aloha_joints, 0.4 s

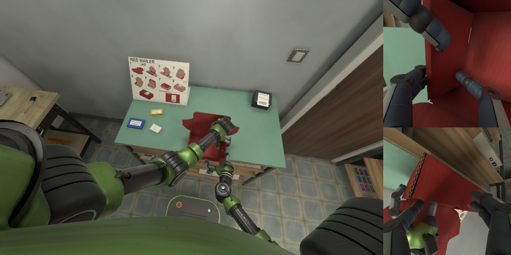R joints -40 -28 96 -87 -46 -22, 409 -73 68, 70 42 -58, -64 73 -25, 89, tips 0 -54 145, 12 52 147, -12 53 147. L joints -36 24 58 -14 -90 -51, 512 -114 43, 5 -41 -91, 1 91 -41, 39, tips 0 25 145, 12 -30 147, -12 -31 147. Torso joints 796. Base. Camera 98 10 935, 48 8 -87, 17 -99 0
[-0.635, 0.415, 1.017, -0.251, -1.564, -0.897, 0.31, 0.000, 0.025, 0.145, 0.012, -0.030, 0.147, -0.012, -0.031, 0.147, -0.701, -0.483, 1.684, -1.524, -0.811, -0.380, 0.71, 0.000, -0.054, 0.145, 0.012, 0.052, 0.147, -0.012, 0.053, 0.147, 0.796, 0.000, 0.000, 0.000]

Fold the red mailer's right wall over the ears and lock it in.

[-0.639, 0.432, 0.957, -0.238, -1.512, -0.882, 0.21, 0.000, 0.021, 0.143, 0.012, -0.022, 0.145, -0.012, -0.024, 0.146, -0.632, -0.505, 1.616, -1.824, -0.741, 0.006, 0.71, 0.000, -0.054, 0.145, 0.012, 0.053, 0.147, -0.012, 0.053, 0.147, 0.796, 0.000, 0.000, 0.000]
